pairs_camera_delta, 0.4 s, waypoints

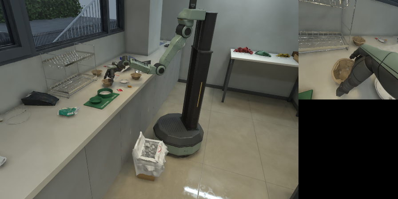R -372 -173 1737, -39 90 19, -59 -40 71, 83, tips 20 -13 148, 20 125 148, 8 52 89, -14 48 80. Base. Camera 1534, 4 -88 -47

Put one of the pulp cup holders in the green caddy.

position x=+0 y=+2 z=+1 grip=-6 thumb thumb_x=+0 thumb_y=+8 thumb_z=+1 index index_x=+0 index_y=-3 index_z=+1 middle middle_x=+0 middle_y=+0 middle_z=+0 ring ring_x=+0 ring_y=+0 ring_z=+0 | base forward=+0 left=+0 turn_left=+0.0
